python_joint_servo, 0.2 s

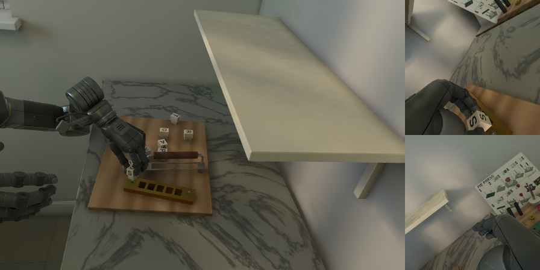R joints 121 61 -46 143 -101 90 -36, 369 -136 349, 52 78 -34, 83 -56 -1, 96, tips 15 -12 123, 21 106 124, 4 106 125, -13 107 122, -28 104 102. L joints 57 41 -23 130 52 -94 19, 484 176 84, 26 1 -97, -82 53 -21, 17, tips 16 -30 124, 24 -63 125, 6 -62 125, -10 -43 56, -22 -42 51. Torso joints 176. Base. Camera 578 -511 691, 9 82 -57, 99 -2 13
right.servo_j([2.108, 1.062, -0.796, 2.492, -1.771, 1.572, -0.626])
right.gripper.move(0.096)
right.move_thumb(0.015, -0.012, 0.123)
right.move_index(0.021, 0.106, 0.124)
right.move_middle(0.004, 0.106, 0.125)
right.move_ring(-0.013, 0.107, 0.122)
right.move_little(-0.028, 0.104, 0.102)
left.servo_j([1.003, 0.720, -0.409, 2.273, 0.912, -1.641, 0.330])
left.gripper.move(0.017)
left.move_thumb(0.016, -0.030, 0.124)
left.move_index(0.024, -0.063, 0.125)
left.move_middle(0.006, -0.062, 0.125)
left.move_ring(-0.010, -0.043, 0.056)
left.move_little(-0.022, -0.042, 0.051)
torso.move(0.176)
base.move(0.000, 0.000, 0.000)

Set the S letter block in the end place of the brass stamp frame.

right.servo_j([2.103, 1.064, -0.798, 2.490, -1.774, 1.568, -0.630])
left.servo_j([1.021, 0.698, -0.438, 2.277, 0.846, -1.676, 0.394])
left.gripper.move(0.003)
left.move_thumb(0.017, -0.049, 0.118)
left.move_index(0.022, -0.055, 0.122)
left.move_middle(0.006, -0.053, 0.121)
left.move_ring(-0.010, -0.042, 0.056)
left.move_little(-0.022, -0.042, 0.052)
base.move(-0.001, 0.000, 0.001)
